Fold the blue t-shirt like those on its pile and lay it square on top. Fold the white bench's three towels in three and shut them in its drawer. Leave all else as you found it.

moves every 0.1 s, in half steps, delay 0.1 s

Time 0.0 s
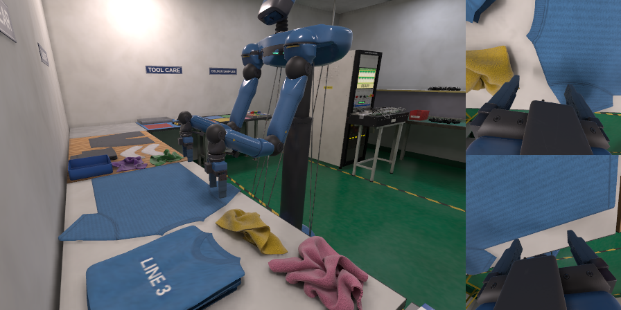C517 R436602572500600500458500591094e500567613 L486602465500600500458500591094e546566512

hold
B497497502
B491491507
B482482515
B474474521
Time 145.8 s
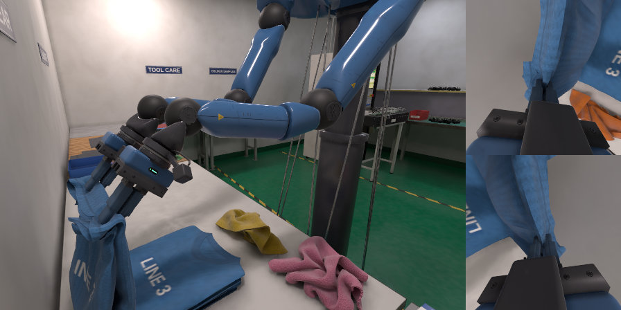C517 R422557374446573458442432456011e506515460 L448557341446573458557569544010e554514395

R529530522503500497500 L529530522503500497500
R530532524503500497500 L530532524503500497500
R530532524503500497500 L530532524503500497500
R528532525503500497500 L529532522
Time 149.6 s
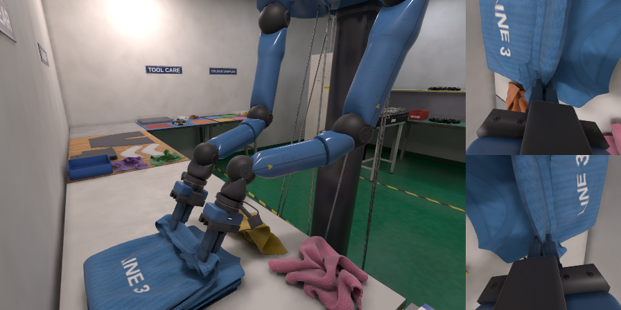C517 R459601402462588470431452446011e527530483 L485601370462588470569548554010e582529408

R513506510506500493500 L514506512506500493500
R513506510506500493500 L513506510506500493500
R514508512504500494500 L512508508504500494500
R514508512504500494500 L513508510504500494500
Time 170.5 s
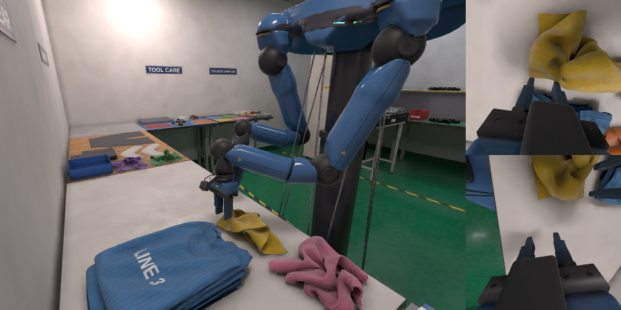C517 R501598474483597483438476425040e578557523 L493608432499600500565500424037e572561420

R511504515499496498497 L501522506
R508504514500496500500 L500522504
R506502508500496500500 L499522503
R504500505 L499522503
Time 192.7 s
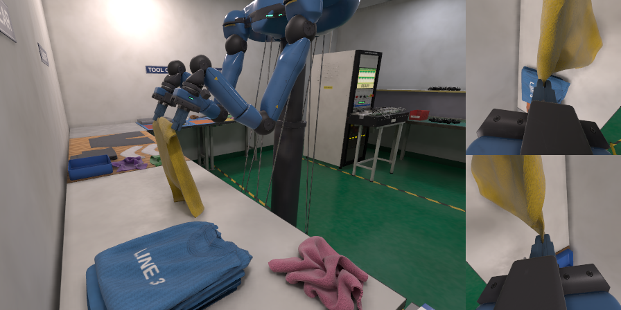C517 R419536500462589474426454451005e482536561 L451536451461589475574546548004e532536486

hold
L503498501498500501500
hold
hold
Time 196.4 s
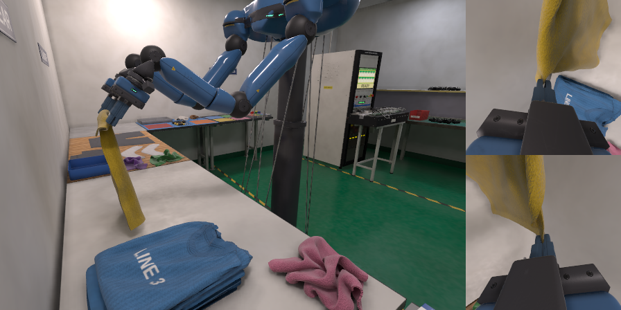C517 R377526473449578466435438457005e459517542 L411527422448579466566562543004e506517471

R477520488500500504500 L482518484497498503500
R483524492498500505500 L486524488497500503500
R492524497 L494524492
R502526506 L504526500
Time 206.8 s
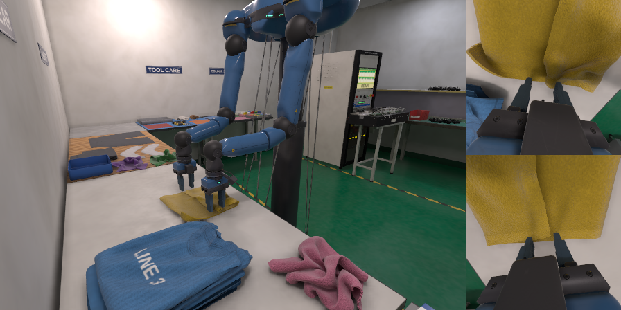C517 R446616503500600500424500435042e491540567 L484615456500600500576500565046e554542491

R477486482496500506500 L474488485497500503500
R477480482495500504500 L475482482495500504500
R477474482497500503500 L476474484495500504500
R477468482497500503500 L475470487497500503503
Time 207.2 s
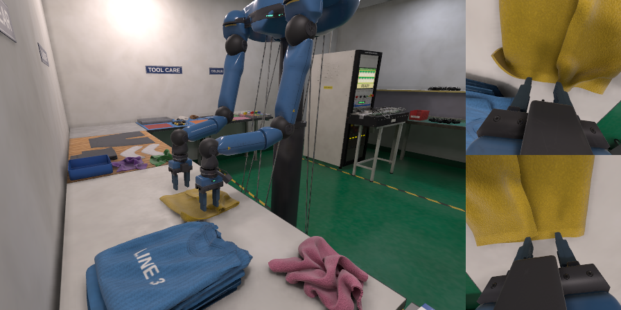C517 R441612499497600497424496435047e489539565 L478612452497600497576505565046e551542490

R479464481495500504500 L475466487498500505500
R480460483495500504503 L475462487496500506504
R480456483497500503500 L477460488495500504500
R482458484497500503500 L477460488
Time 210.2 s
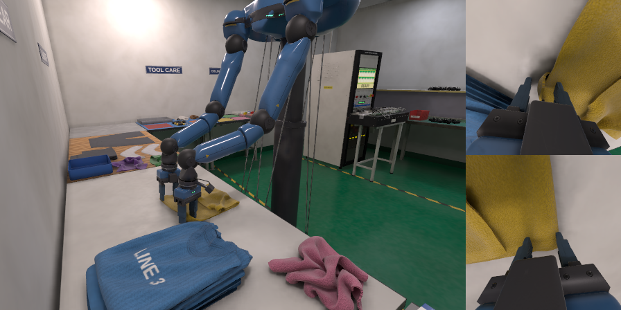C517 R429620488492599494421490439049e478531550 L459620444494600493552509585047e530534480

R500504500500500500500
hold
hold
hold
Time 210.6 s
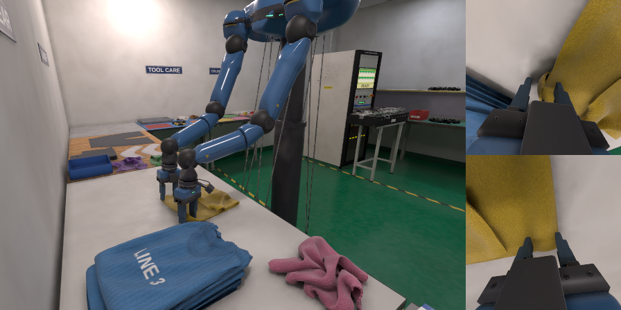C517 R429620488492599494421490439047e478531550 L459620444494600494552508585047e530534480

hold
R497506499504500494492 L502504499500500500494
R500506500508500488490 L502504499500500500487
R501504502506500493494 L500504500
R504504505503500497490 L500502500498500501486
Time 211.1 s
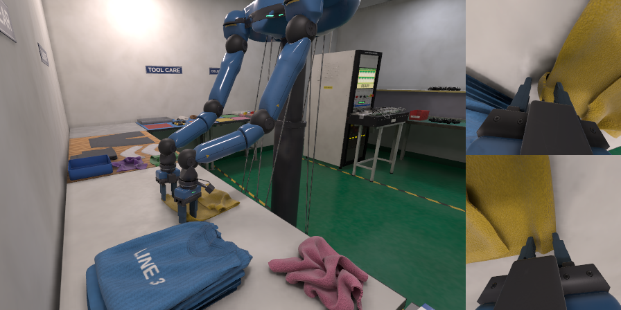C517 R429621488496600497421495439037e475529547 L459620444494600494552508585042e530534480

R508504508
R508504508500500500490 L503500501500500500490
R508504508500500500490 L503500501499500498490
R508506508500500500493 L500502500499500498494
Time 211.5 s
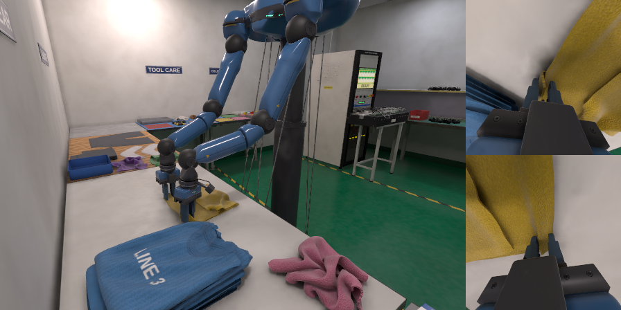C517 R430621489497600498421496439019e476529548 L459620444494600494552509585018e530535480

R508506508 L500502500500500500500
R508506509502500499493 L501500502500500500494
R510506509502500499493 L501500502500500500494
R511510511502500499495
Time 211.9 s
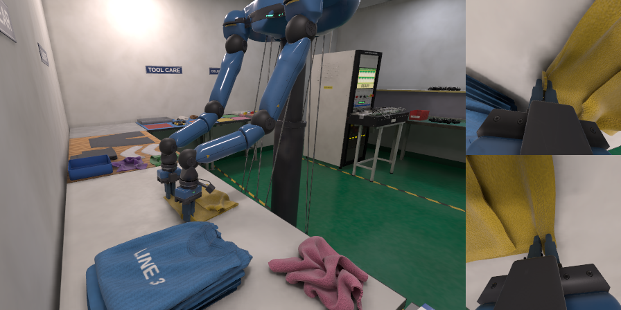C517 R431620489496600497421495439010e478531550 L459620445494600494552508585007e531535480

R512510512502500499495
R512510512503500497495
R508510509
hold
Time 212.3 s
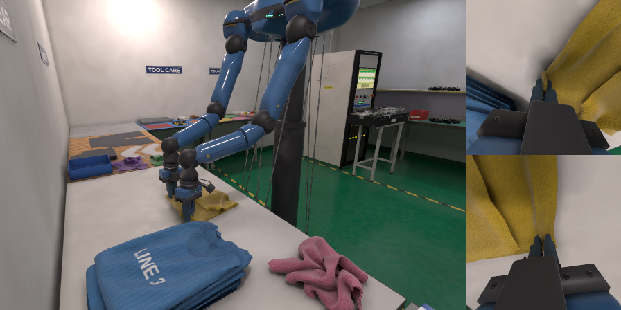C517 R433620490496600497421495439008e479532552 L459620445494600494552508585007e531535480

R506512508 L499502498
hold
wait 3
R507500510501498502500 L503480501498504501500
R510486513500498504500 L506458504497508503500
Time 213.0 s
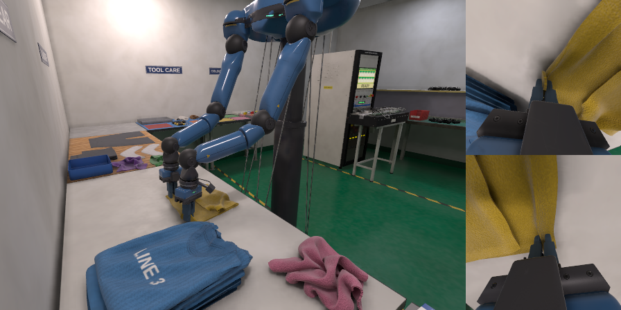C517 R433620491497600497421495439008e479532552 L459620445494600494552508585007e531535480

R512480512500500504500 L510452509497510503500
R511476511498500505500 L514454512497512503500
R511474511496500506500 L515460511494512502500
R512478512496500506500 L518468512494510502500
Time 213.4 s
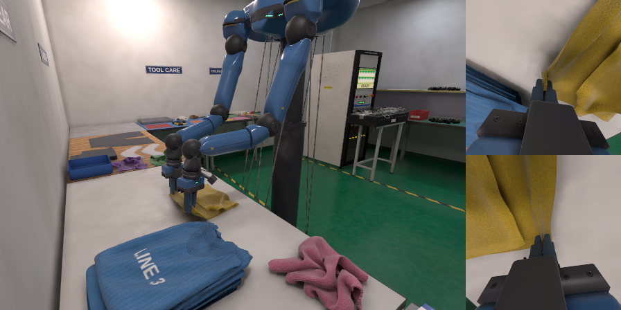C517 R435615493493600495421492439006e484536558 L461611446491599492558512581007e538538484

R514480512496500506500 L522472517495510504500
R516482513494500507500 L528474519495512504500
R520484516494500507500 L534476523493514503500
R522486517495500509500 L538480527493514503500
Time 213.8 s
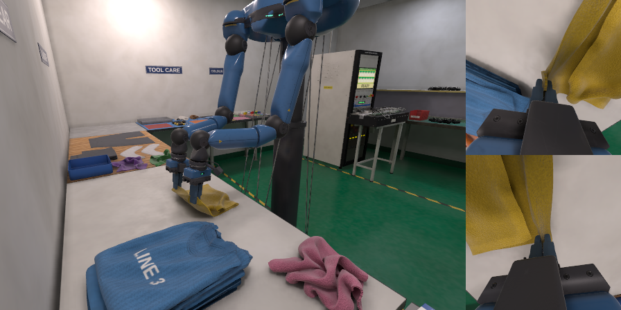C517 R438611495489599492422486439006e490539565 L466604450487599490564516575007e547541489

R523488518495500509500 L539484529493514505500
R523492518494500507500 L538490527493514505500
R520498517494500507500 L536498528493512503500
R520504517496500506500 L536506528493512503500
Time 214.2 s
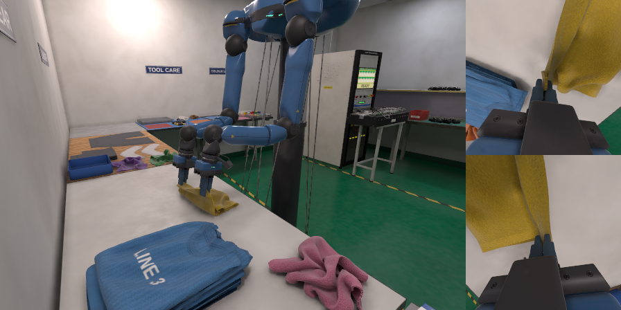C517 R443608499483598488423479440006e496542573 L475600456482597486571523567007e559543494

R522508517496500506500 L535512526493512503500
R522510517494500507500 L535514526493512505500
R520510516494500507500 L532516525493512505500
R517510515496500506500 L531518522493510503500
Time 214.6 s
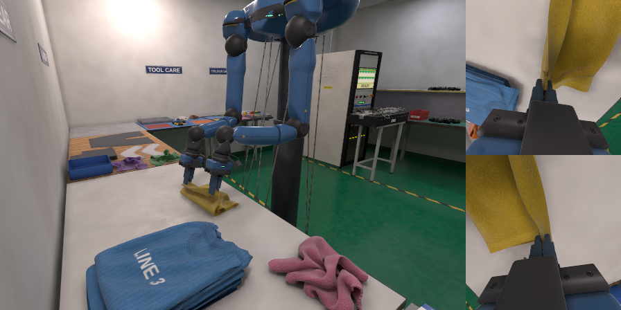C517 R448610503479596484424474441006e501543580 L482602462478596482576528559007e571543499

R516514513496500506500 L525518518493508503500
R513514510496500506500 L521520515494508502500
R511516511495500504500 L519522514494508502500
R510516509495500504500 L516522513494508502500
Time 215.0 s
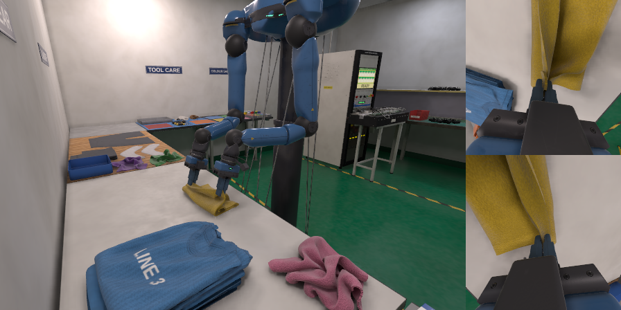C517 R452612505475595481425468442006e505543585 L488606466474594479579533552007e579542501

R510520509496500506500 L515524511494508502500
R507518506 L512522508495506504500
R504512505499500503500 L509514505
L503504501498502501500
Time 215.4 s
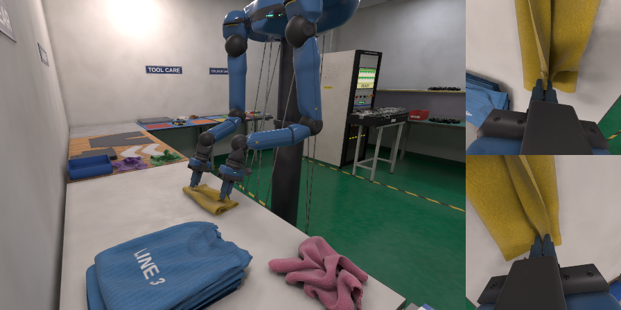C517 R454616507472593478426464443007e506543589 L491612469471593477581537546007e584541502

hold
hold
hold
R503500501507500491506
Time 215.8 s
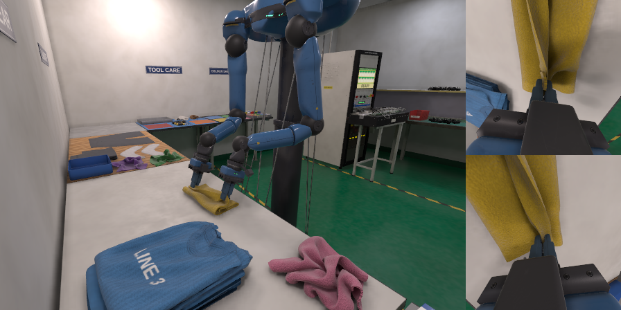C517 R454616507471593478427463443007e507543589 L492612469470593477581538545007e585541502

R503498503516500480518
R503498503519500479500
R502496499519500479532
R499498498518500477500
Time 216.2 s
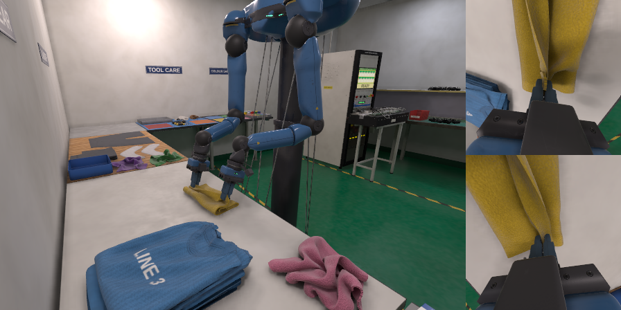C517 R455616507481597486424476440007e504543584 L492612469470593477581538545007e585541502

R497498497517500478533
R494498496517500480500
R492498492517500480518
R489498489517500478500
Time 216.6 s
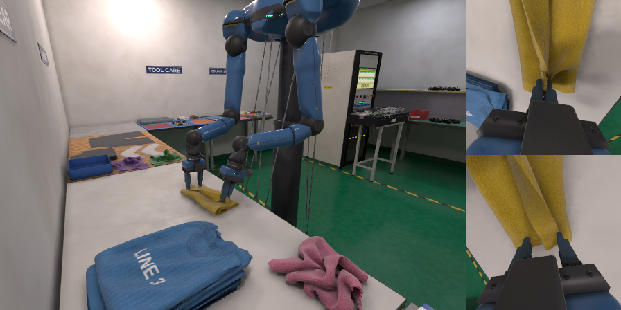C517 R454615507498600499421498438052e497542574 L492612469470593477581537545007e585541502

R486498488516502480500
R491498493511500489500
R497498499503500497500
hold
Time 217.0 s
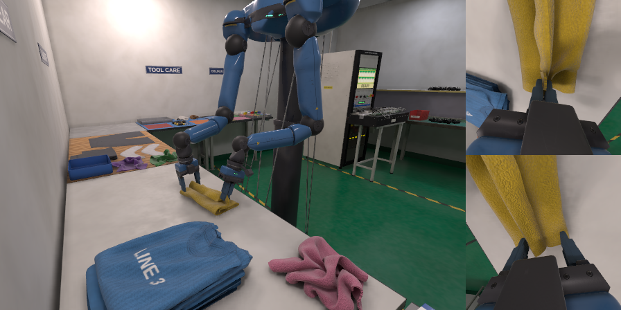C517 R452615505511599510422515439066e489539563 L492612469470593477581537545007e585541502

hold
hold
hold
R508498503503500497507 L500500500497500503500
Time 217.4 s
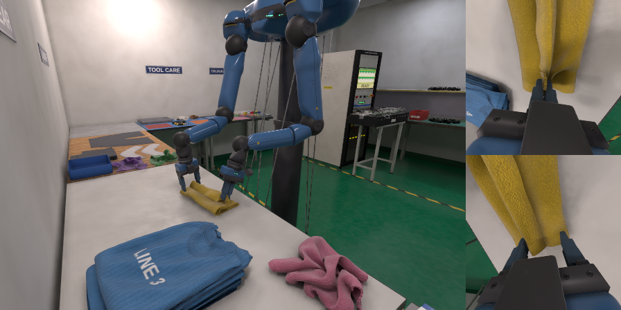C517 R452615505511599510422515439066e489539563 L492612469470593477581537545007e585541502

R517496510504500494513 L501500502494500507500
R521494513504500494500 L503500503493500509500
R521494515504500494517 L505500502493500509500
R521496515504500494500 L503500501493500509500
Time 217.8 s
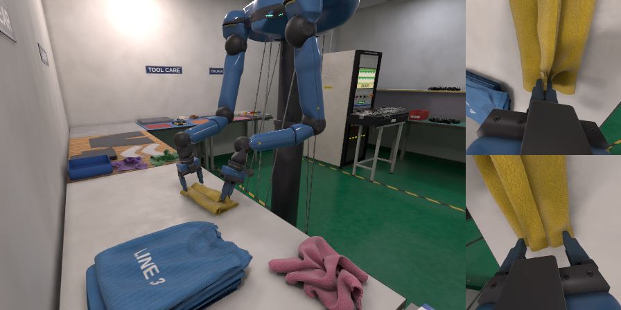C517 R455614507515598512422519440079e490539564 L492612469466590474579542544007e588540502

R521498515506500493500 L503502501493500509500
R521500515 L503502501493500509500
R521500515 L501502502493500509500
R524500516499500498500 L503502503493500509500
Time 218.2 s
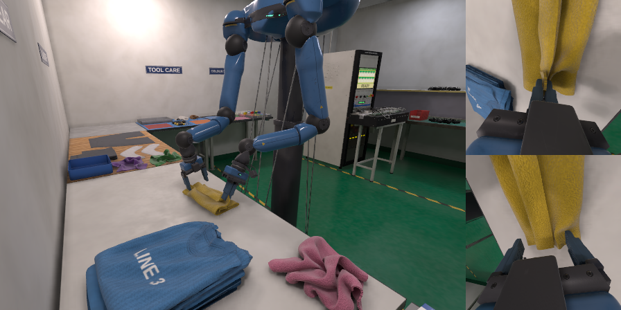C517 R460614510519597515423524441085e492540566 L493613469460586469576550541007e591539502

R525500518 L505500502491500508500
R526500520 L503500501491500508500
R526500520 L503502503493500509500
R523500518 L503504503493500509500
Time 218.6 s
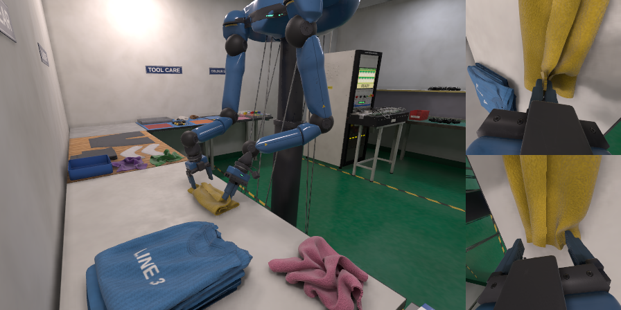C517 R465614514519597515423524440085e496541571 L493613470454581464572558538007e595538501

R526500520 L503502501493500509500
R528502521 L503502501493500509500
R526502521 L503502503493500509500
R526502521 L503502503493500509500
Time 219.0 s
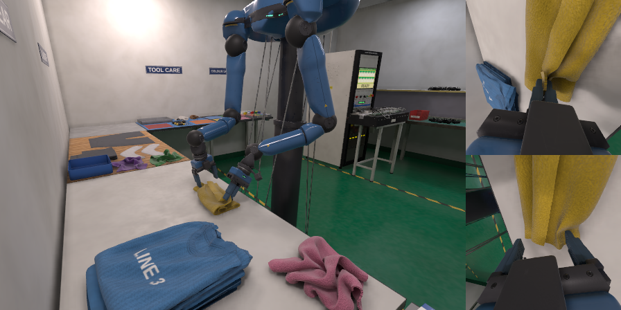C517 R471614518519597515423524440085e500542577 L494614470449576460568565535007e597537499

R526500520 L503502503493500509500
R516500513
hold
L497500499498500501500
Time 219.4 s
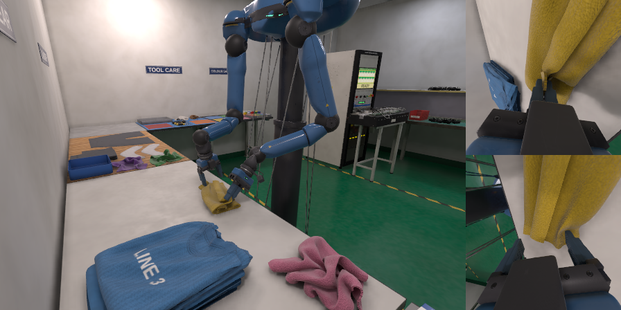C517 R476614522519597515423524440085e503543582 L495614471444571457564570532007e599537497

hold
L500500500
hold
R500500500
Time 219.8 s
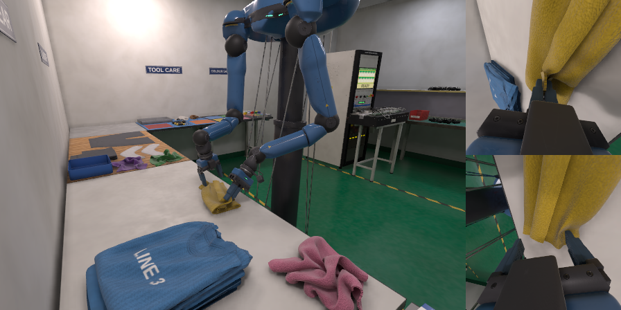C517 R476614522519597515423524440085e503543582 L494614470444570456564570532007e598537497

R497502497 L500498500502500499500
R493504494 L500498500504500498500
R491504493 L500498500504500498500
R488502492 L501498502504498498500
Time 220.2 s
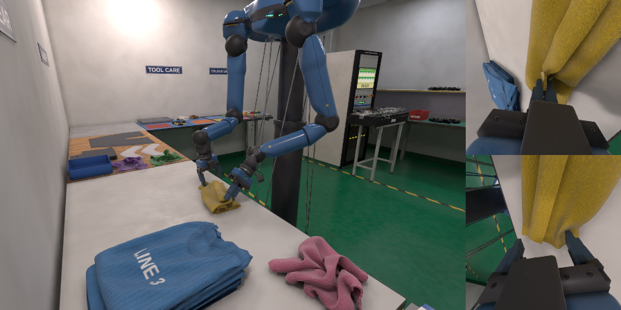C517 R475615521519597515423524440085e502543581 L495614470445572457564569533007e599537498

R483500490 L503498501503498497500
R479498487
R477500486 L500500500502500499500
R474500485 L500500500504498498500
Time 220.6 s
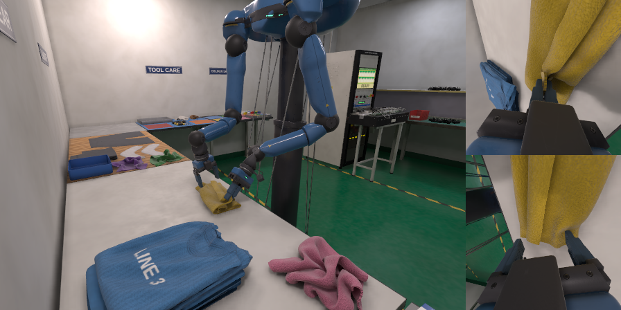C517 R471615519520597515423524440085e500543578 L495614471446573458565567535007e599537498

R469500483 L500498500503498497500
R466500482 L500498500503500497500
R463500479 L500498500504500498500
R463498479 L500498500504498498500
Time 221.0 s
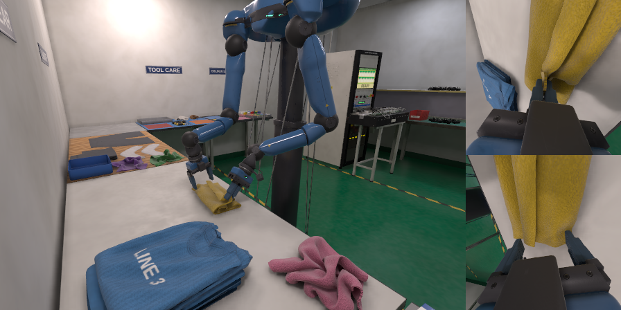C517 R464615515520597515424525440085e496542572 L495614471448576460566565537007e598537499

R477498488
R492500497
hold
hold
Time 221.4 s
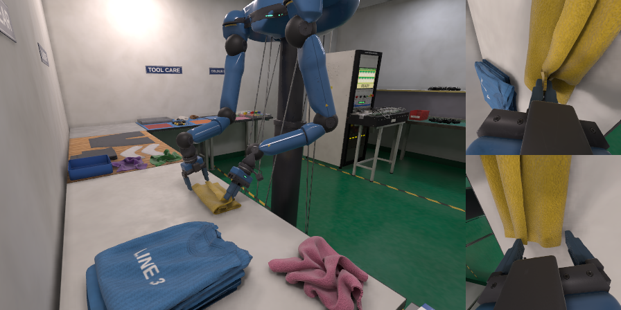C517 R459615513520597515424525440085e492540568 L495613471449576460566564538007e598537499

hold
hold
R506486498500500500485 L503498501500500500505
R509472496500500500470 L503496501499502498516
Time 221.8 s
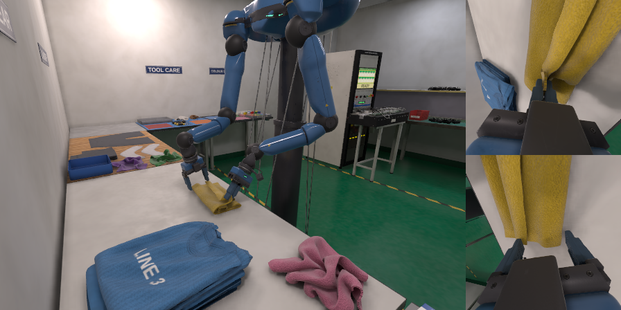C517 R460615513519597515423524440085e492540568 L495613471449576460566564538007e598537499

R513474495 L505494502
R515484489500502500460 L506492504500500500528
R519494483497508503460 L506490504498500501500
R521502478495516509460 L508490503499502498506
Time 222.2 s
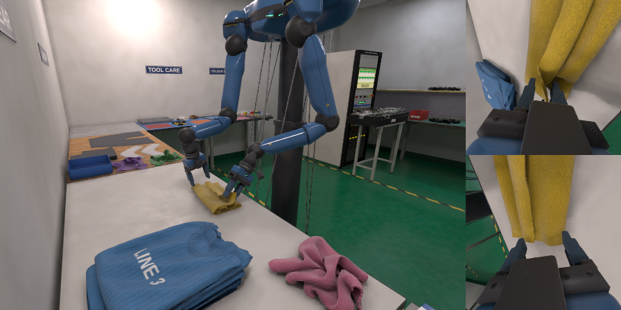C517 R463610510519597514422524442067e494541569 L496612471449576460567564537035e599536499

R519510479495520509462 L510488504505502491500
R516512480494520507500 L510484504511500485504
R509514490495512504500 L512480508515500483500
R503514497 L513478510515502483503
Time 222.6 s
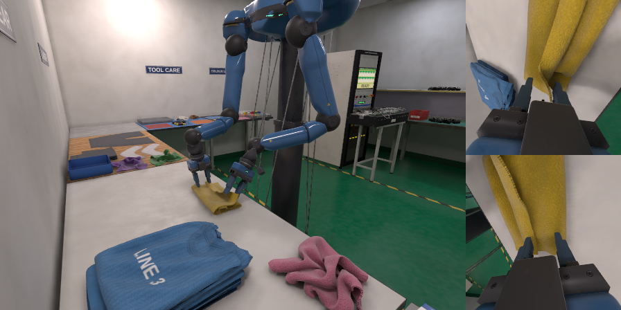C517 R467612506515599508414517452043e496541570 L498609472455582465572556540043e600536500

R500516500 L518476512514502481500
R500518500 L520472511512500482504
R500520500 L521470513512500482500
R500518500 L521470513513502484500
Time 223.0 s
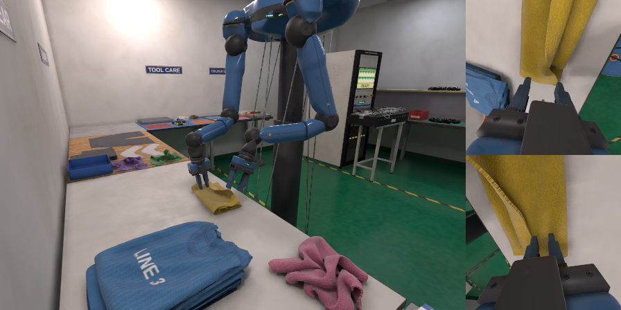C517 R467616506514599508414516452022e496541570 L502603475467591474579542544050e600536502

R500512500 L513480510509502490500
hold
L500500500
hold
